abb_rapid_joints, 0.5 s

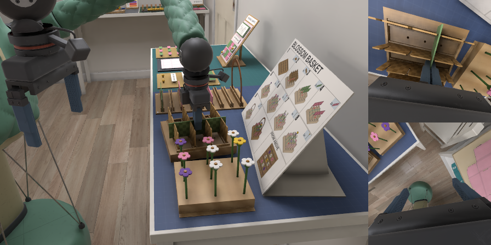R joints -21 131 29 115 126 -77 38, 645 -362 266, 0 0 -100, 0 -100 0, 110. L joints 117 22 -121 95 113 -69 89, 802 17 68, 1 1 -100, 45 -89 0, 2. Torso joints 487. Camera 985 -756 516, -24 84 -48, 96 26 -3
T_ROB_R: MoveAbsJ [-20.6,130.6,29.4,114.5,125.6,-77.3,38.3], vmax, fine, tool0;
T_ROB_R: g_MoveTo 110.0;
T_ROB_L: MoveAbsJ [116.5,22.2,-121.3,95.4,112.8,-68.8,89.2], vmax, fine, tool0;
T_ROB_L: g_MoveTo 1.9;
Set_torso [487.0];

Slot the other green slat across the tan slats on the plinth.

T_ROB_L: MoveAbsJ [116.5,22.4,-120.7,94.9,113.7,-69.6,88.5], vmax, fine, tool0;
T_ROB_L: g_MoveTo 18.9;
